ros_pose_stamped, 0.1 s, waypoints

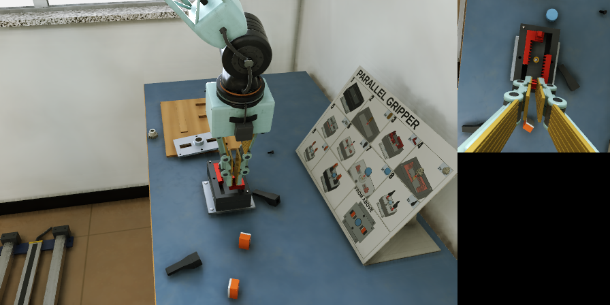R 783 169 118, 0 17 -99, 100 0 0, 9. Camera 628 -513 710, 16 78 -60, 98 -20 1
pose: {position: {x: 0.7825, y: 0.1685, z: 0.1182}, orientation: {x: -0.705, y: -0.704, z: -0.061, w: 0.061}}
gripper: {position: 0.0087}

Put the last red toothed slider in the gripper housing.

pose: {position: {x: 0.7827, y: 0.1689, z: 0.1184}, orientation: {x: -0.708, y: -0.702, z: -0.061, w: 0.057}}
gripper: {position: 0.0000}
